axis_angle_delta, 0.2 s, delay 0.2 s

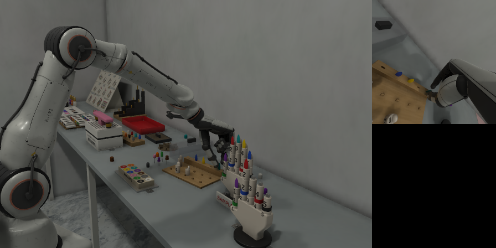R 699 -226 64, -4 -27 -96, 91 -40 8, 1, tips 22 50 177, 22 83 178, 9 62 105, -14 57 94, -31 56 85. Base. Camera -328 -705 508, 82 50 -26, 53 -85 2

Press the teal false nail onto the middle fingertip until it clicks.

position: 0.0 0.1 -0.2; rotation: 0.10 0.95 0.31 0.1; gripper: 0.0; thumb: -0.1 0.6 0.0; index: 0.0 -0.3 0.1; middle: 0.0 0.0 0.0; ring: 0.0 0.0 0.0; little: 0.0 0.0 0.0
base: 0.0 0.0 0.0
